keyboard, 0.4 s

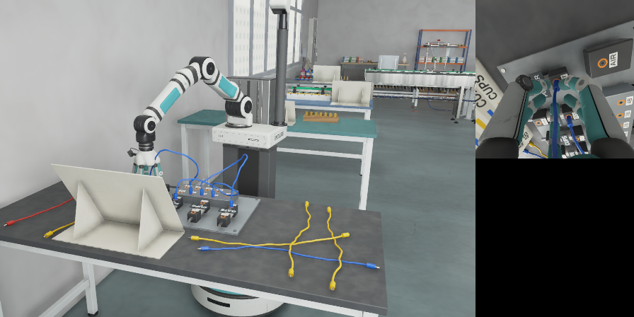R -365 580 1555, 0 100 -2, 100 0 2, 34, tips 0 -25 147, 24 -8 147, 15 20 147, -15 21 147, -23 -8 147. Base. Camera 1499, 0 29 96, 100 -1 0

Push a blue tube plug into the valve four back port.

> a20 r16 s3 q6 j14 x1
